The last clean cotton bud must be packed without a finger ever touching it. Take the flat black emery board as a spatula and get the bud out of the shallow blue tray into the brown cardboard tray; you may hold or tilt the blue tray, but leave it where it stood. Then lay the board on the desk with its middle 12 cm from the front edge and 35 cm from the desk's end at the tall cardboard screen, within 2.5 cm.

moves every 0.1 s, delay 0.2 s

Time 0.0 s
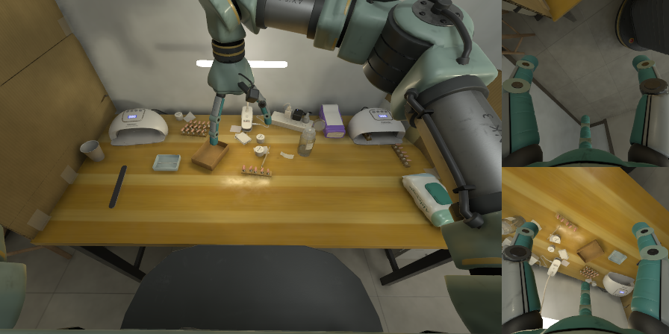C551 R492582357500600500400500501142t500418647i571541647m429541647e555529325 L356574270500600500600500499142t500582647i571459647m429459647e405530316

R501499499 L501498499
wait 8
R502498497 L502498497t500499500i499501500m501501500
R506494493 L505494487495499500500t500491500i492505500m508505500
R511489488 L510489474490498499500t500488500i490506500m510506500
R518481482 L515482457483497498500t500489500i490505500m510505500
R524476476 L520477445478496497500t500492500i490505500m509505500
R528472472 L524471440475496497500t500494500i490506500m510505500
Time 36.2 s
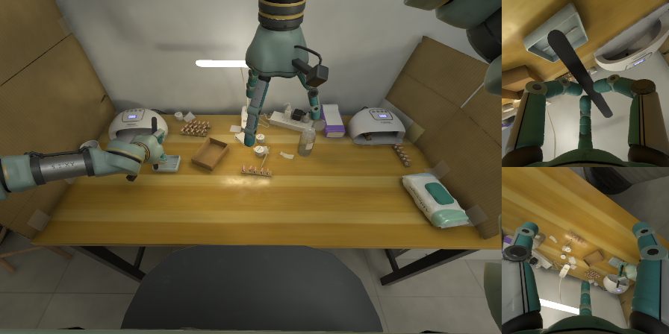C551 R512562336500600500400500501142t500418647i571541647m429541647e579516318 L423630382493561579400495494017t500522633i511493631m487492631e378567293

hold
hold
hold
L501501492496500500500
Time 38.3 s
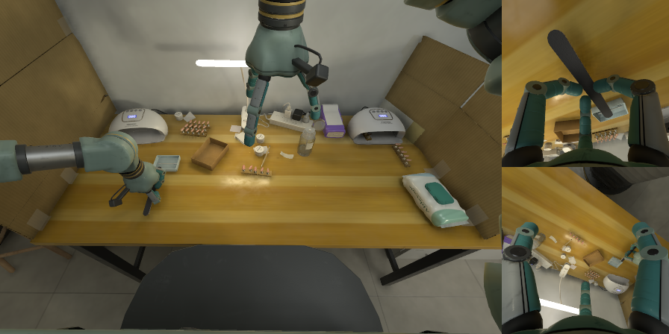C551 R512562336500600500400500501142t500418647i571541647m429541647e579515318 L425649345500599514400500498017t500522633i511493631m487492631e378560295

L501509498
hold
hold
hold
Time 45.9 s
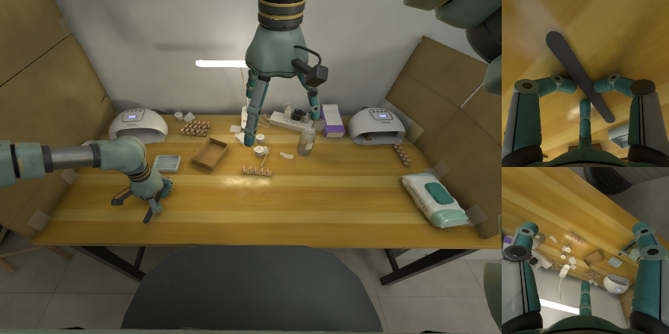C551 R512562337500600500400500501142t500418647i571541647m429541647e578516318 L425656343500600500401500517027t500522632i518489632m482489632e382563300

Lt500497501i496502501m504502501
Lt500502500i496502500m504502500
Lt500502500i496503500m499500500
Li496503500
Li496503500
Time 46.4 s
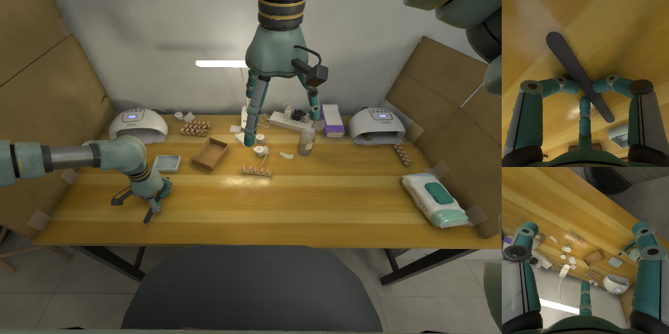C551 R512562337500600500400500501142t500418647i571541647m429541647e578516318 L425656343500600500401500517021t500522632i514491632m485491632e382563300

Lt500499500i500501500m501501500
Lt500496499i498502498m505503498
Lt500494498i496503497m507504496
Lm506503497
Lt500496499i497504498m503503498
Lm500503500
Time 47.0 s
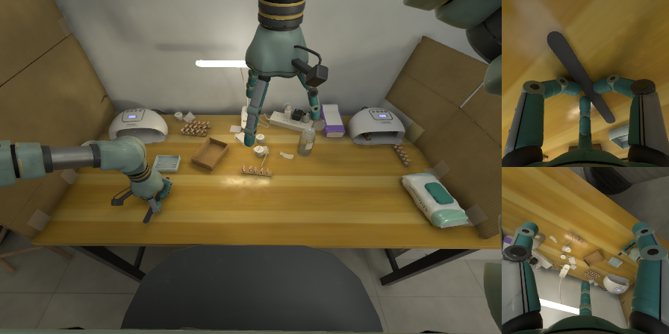C551 R512562337500600500400500502142t500418647i571541647m429541647e578516318 L425656343500600500401500517018t500521631i512491631m487491631e382563300

hold
hold
L500502498
hold
hold
Li499505499m500504500
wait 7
Li500505499m499504499
hold
hold
hold
hold
L500498498
L500494498m498504500
L500490498
L500486499
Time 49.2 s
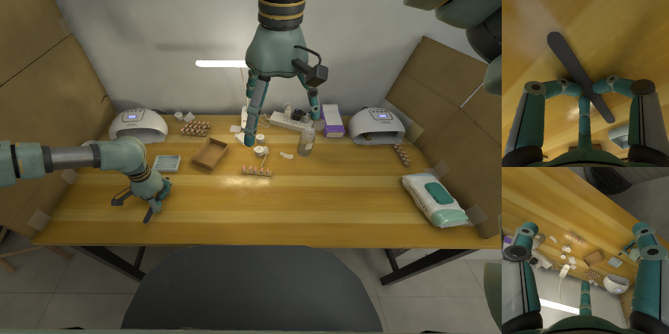C551 R512562337500600500400500501142t500418647i571541647m429541647e578516318 L425656343500600500401500517016t500521631i511492631m488492631e382563300

L501482499i500503499m500503499
L501480499
L501484499
Li501503499
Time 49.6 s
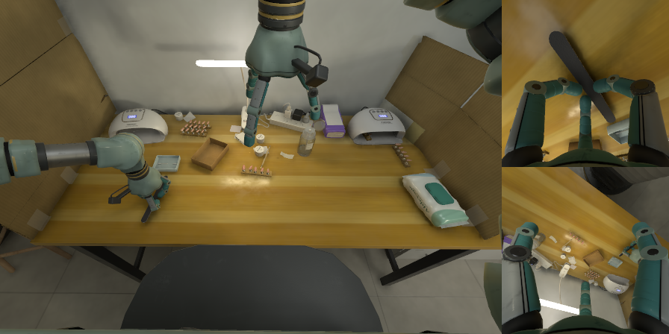C551 R512562336500600500400500501142t500418647i571541647m429541647e579516318 L425653343500600500401500517017t500522633i511493632m487493632e381561299

hold
hold
hold
L501488506505499500500
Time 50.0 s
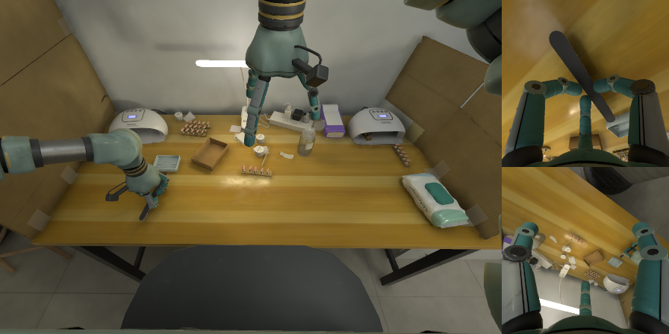C551 R512562336500600500400500501142t500418647i571541647m429541647e579516318 L425650343500600500401500517017t500522633i512493631m487493631e380559299

L501476513510497500500
L501463523516496500500
L500456531521494500500
L499456536524493500500
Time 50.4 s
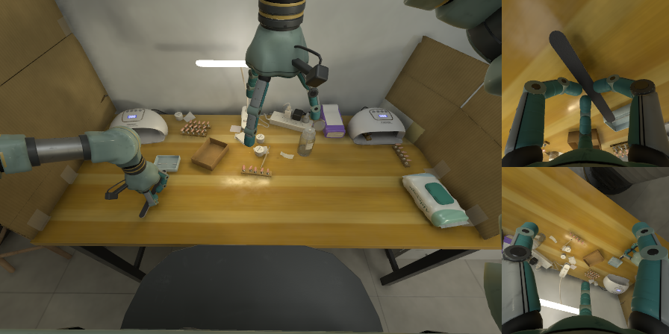C551 R512562336500600500400500501142t500418647i571541647m429541647e579516318 L425647345500600505401499515017t500522633i512493631m487493631e380558298

L497460539526493500500
L497468539526493501500
L497476538526494501500
L500482536527495500500i501502500m499502500
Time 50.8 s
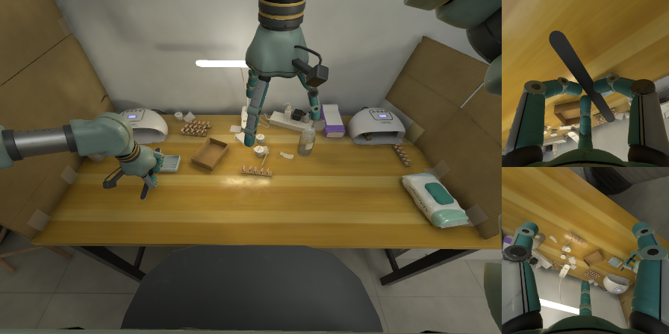C551 R512562336500600500400500501142t500418647i571541647m429541647e579516318 L424634357499596529400497508017t500522633i512493631m487493631e377554295

L501487533527496500500
L502492532527496500500
L500497532527496500500
L499501531525496501500
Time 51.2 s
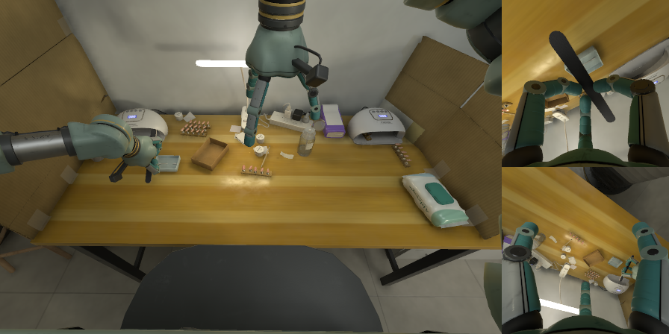C551 R512562336500600500400500502142t500418647i571541647m429541647e579516318 L424629369497585553400495501017t500521633i512493631m487493632e376556293

L498504528522497501500
L498504523518498501500
L498504517514498501500
L499502510509499501500
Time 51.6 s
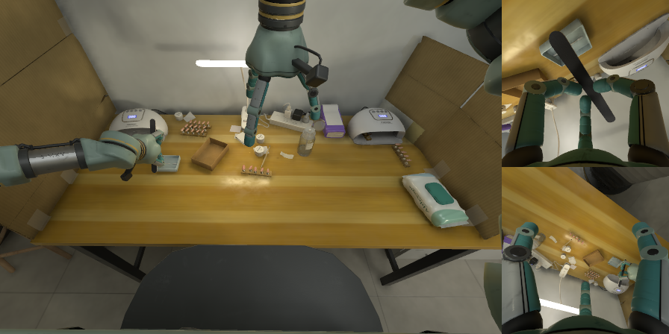C551 R512562336500600500400500501142t500418647i571541647m429541647e579516318 L423629379494569572400495496017t500521633i512493631m487493632e377563293

hold
hold
hold
hold
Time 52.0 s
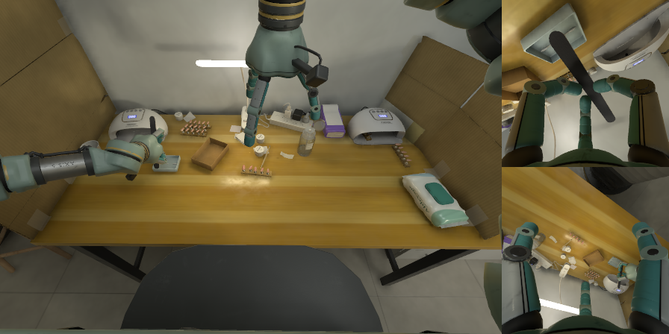C551 R512562336500600500400500501142t500418647i571541647m429541647e579516318 L423630383492561579400495494017t500521633i512493631m487493632e378568293

L502497504504500500500
L504496508508500500500
L507495515514500500500e508514505
L508494520518500500500e511519506
L509496525520500500500e515523508
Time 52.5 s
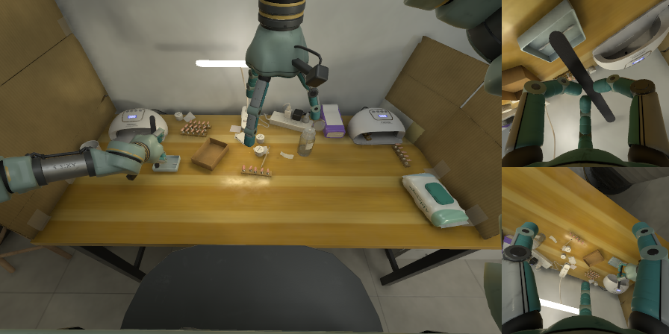C551 R512562336500600500400500501142t500418647i571541647m429541647e579516318 L423630384492558581400495494017t500521633i512493631m487493632e378570294

L508500528520500499500
L505508521515501499500
L504515513
L502517505
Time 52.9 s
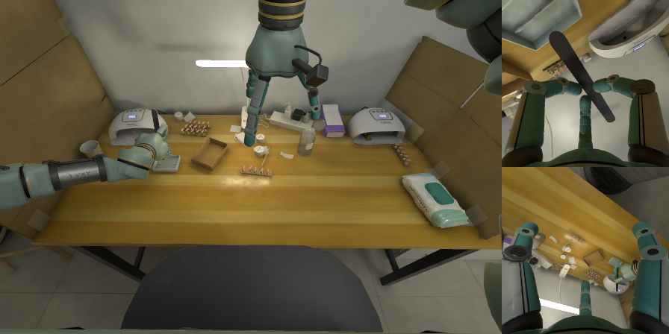C551 R512562336500600500400500502142t500418647i571541647m429541647e579516318 L425628391492543590400496493017t500521633i512493631m487493632e381575295

L502516501
L500512499
L501509498
hold
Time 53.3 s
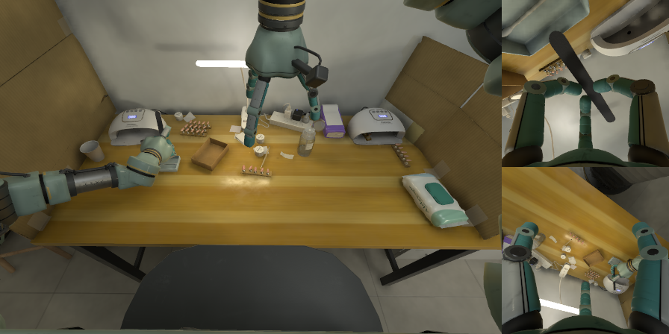C551 R512562336500600500400500501142t500418647i571541647m429541647e579516318 L426633395493536593400497494017t500521633i512493631m487493632e384581295

L501503497
L501500497
L501500496
hold
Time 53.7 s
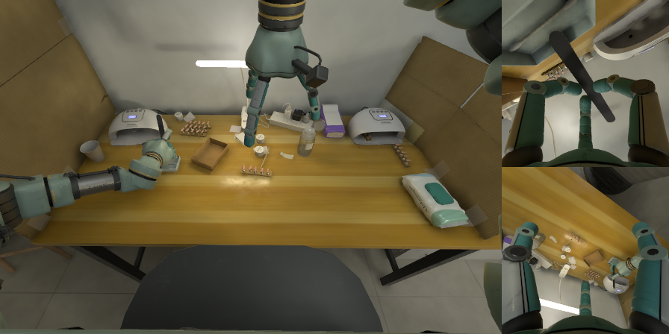C551 R512562336500600500400500501142t500418647i571541647m429541647e579516318 L426636395494536593400497494018t500521633i512493631m487493632e385582295

hold
hold
hold
hold
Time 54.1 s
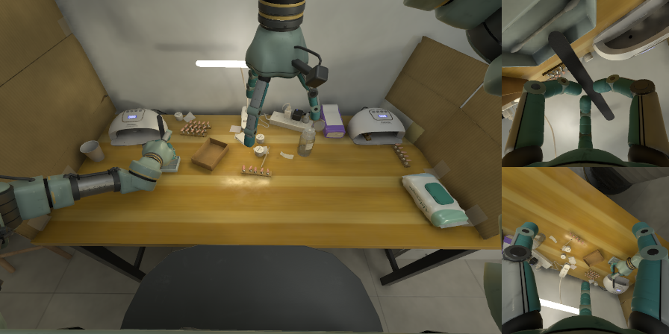C551 R512562336500600500400500501142t500418647i571541647m429541647e579516318 L426636394493536593400497494018t500521633i512493631m487492632e385583295

hold
L501497495506499500500
L500495491512499500500
L501495487518500500500
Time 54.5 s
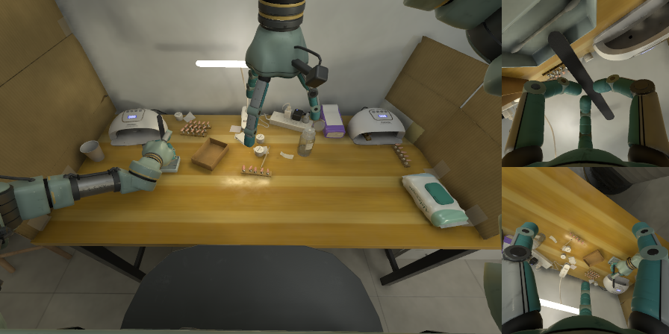C551 R512562336500600500400500502142t500418647i571541647m429541647e579516318 L426636394493535593400497494018t500521633i512493632m487492632e385583295

L500495487519500500500e503523488
L501496489515500500500e503517492
hold
hold
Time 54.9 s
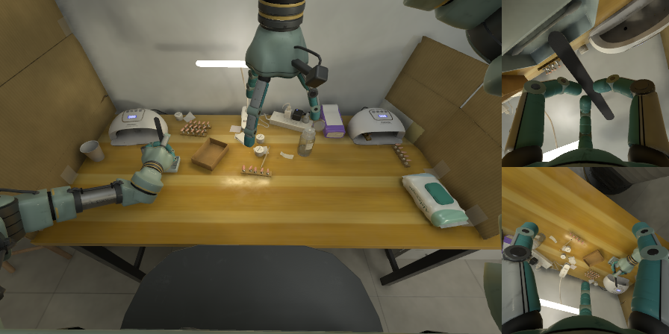C551 R512562336500600500400500501142t500418647i571541647m429541647e579516318 L425635391493519598400499493018t500521633i512493632m487492632e385589291

L501498498502500501500
L501498499
hold
hold
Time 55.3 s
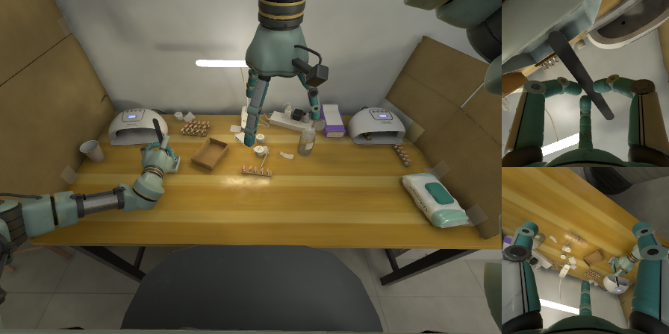C551 R512562336500600500400500502142t500418647i571541647m429541647e579516318 L426634390493515599400499493018t500521633i512493632m487492632e385590290

L501498497502500500500
L501498494503500500500
L501498490
L501498486
L500498484501500500500
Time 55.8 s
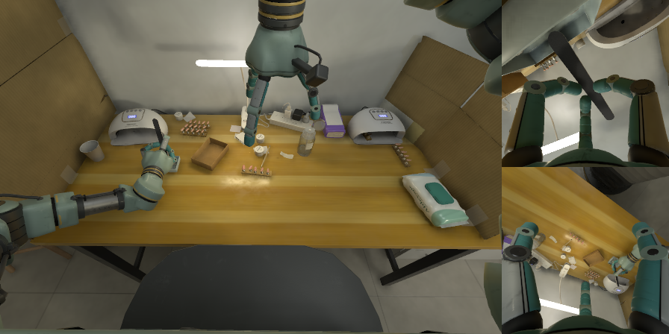C551 R512562336500600500400500502142t500418647i571541647m429541647e579516318 L426634389493513599400499493018t500521633i512493632m487492632e385591290

L500499483
L500498483
L500498484
L501498485
